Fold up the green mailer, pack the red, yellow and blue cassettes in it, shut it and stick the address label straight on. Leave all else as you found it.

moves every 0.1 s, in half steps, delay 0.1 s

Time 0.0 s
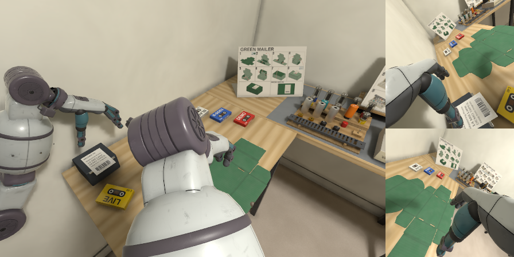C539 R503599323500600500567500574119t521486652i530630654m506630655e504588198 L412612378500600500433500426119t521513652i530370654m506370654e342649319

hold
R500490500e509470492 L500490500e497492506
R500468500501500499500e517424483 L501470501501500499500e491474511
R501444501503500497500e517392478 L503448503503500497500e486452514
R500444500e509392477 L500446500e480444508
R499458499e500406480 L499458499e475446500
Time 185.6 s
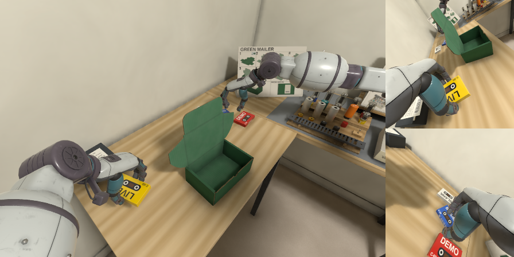C539 R544629446500600501413500549042t522527653i530588655m506590655e674572393 L446626330499600501457500410065t522485653i530399654m506399655e459563200

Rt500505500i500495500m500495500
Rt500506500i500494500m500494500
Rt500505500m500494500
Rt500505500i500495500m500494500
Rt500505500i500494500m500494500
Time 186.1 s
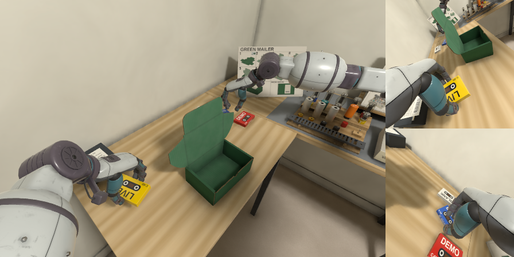C539 R543629446500600500413500549025t522535654i530580655m506580655e673572393 L445627330500600500457500410065t522485653i530399654m506399655e459563201

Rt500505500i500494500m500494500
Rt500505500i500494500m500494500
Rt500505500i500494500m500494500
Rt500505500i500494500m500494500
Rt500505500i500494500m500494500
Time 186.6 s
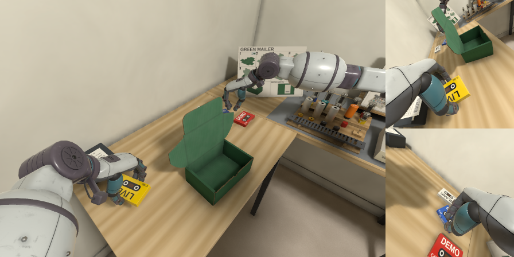C539 R543630447500600500413500549009t522542654i530571655m506571655e673572393 L445627330500600500457500410065t522485653i530399654m506399655e459563201

Rt500501500i500498500m500500499 Li500508500m500506499
R497502503500504500500t500496500i500507500m500507500 L520494492500502500500t501486499i500509500
R494504508500510500500t499492500i500512500m500511500 L547484479500506500500
R491506511500514500500t500490499i500513499m500512500 L575474468500510500500t501485499
R491506511500514500500t500489500i500513500m500511500 L592470465500512500500i500509499e500486458
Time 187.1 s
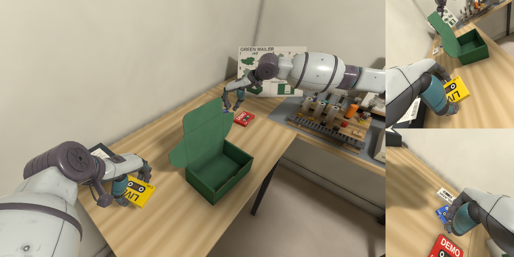C539 R542630448500600500415500552016t521540654i530576655m506576655e672572393 L451625328500600500455500411065t522485653i530399655m506399654e459563198

R493508513500514500500t500488500i500512500m500511500 L603474471500514500500e500486466
R491508514501516501500t500488500i500512500m500511500 L609478482499514499500e499492482
R490510513501516501500t500488500i500511500m500512500 L610486504499514499500e499502507
R490510513501516499500t500488500i500511500m500512500 L607490523499514499500e497508531
R490506515501516499500t500488500i500511500m500512500 L600494547500516497500e498510558
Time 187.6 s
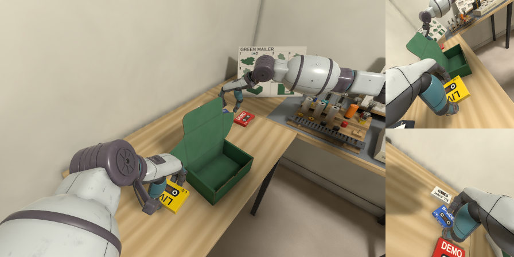C539 R540632451500600500423500564051t521523653i530594655m506594655e669575393 L479620324499600500445500417065t522485653i530399655m506399654e459560191

R489508514500516500500t500488500i500511500m500511500 L589500567500514497500
R489510514500516500500t500489500i500511500m500511500 L580504581500514500500
R491510514500516500500t500489500i500511500m500511500 L577506584500514500500
R491508514500516500500t500489500i500511500m500511500 L577506584500514500500e511514602
R490506513501514501500t500491500i500508500m500508500 L576504583500512500500e513510602
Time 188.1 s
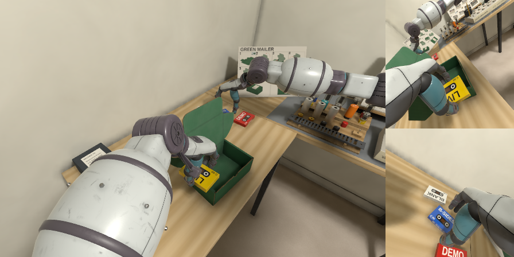C539 R537634455500600500433500574086t521505653i530611655m506612655e663578392 L501620342500600500434500425065t522485653i530399655m506399654e460565212

R490508510501514501500i500505500 L573506580501512499500e519510599
R493508513501516499500 L569510575501510499500
R490506513500516500500 L553514560
R489508511500516500500 L535520538501502501500
R491508511500514500500 L515516519
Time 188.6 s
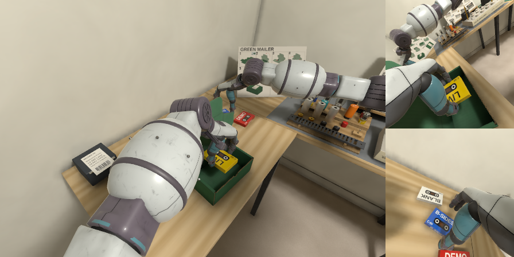C539 R535636458500600499444500583099t521498653i530618655m506618655e658580392 L518623361500600499428499430065t522485653i530399655m506399654e465568237

R490502510500512500500 L504504507
R493502507501510499500 L500500500501500499500
R497504506
R499504504501504501500 L500500500
hold
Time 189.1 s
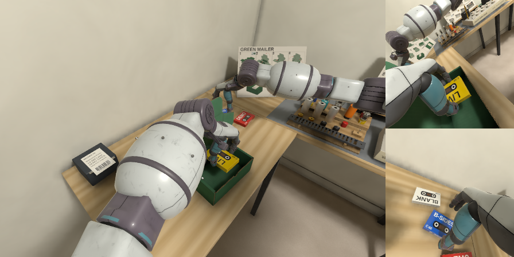C539 R533638460500600500452500588099t521498653i530618655m506618655e653582392 L519625362500600500428500431065t522485653i530399655m506399654e467569239

R499500499500500500500
hold
hold
hold
R501518499t500502500i500499500m500498500 L493524501500502500500
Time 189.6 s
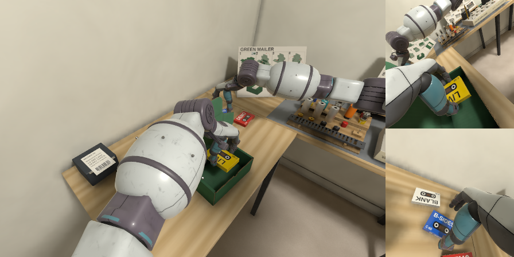C539 R533638460500600500452500588099t521498653i530618655m506618655e653582392 L519625362500600500428500431065t522485653i530399655m506399654e467569240

R501534499t500504500i500496500m500495500 L489550503500504500500
R501544499t500504500 L490574501e511530500
R499536501t500504500i500496500m500495500 L496576501
R501532501t500504500i500496500m500495500 L497566500
R501528499t500504500i500496500m500495500 L501552499
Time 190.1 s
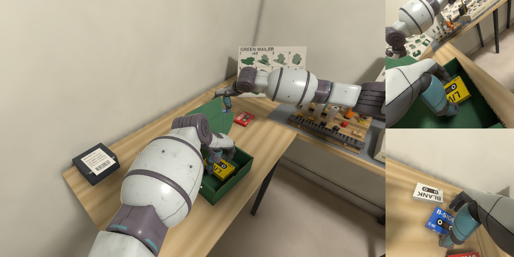C539 R533646460500600500452500588090t521503653i530613655m506612655e653585390 L517640363500600500427500432065t522485653i530399655m506399654e469575240

R501516499t500504500i500496500m500495500e500500500 L500532500
Rt500504500i500496500m500495500 L501524499
Rt500504500i500496500m500495500 L500512500
Rt500504500i500496500m500495500
Rt500504500i500496500m500495500 L500500500
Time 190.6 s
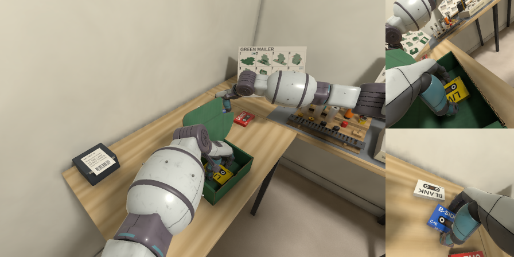C539 R533649460500600500452500588077t521508653i530607655m506604655e653586390 L517647363500600500427500432065t522485653i530399655m506400654e471580239

Rt500504500i500496500m500495500
Rt500504500i500495500m500495500
Rt500504500i500495500m500495500
Rt500499500i500495500m499500500
Ri500495500
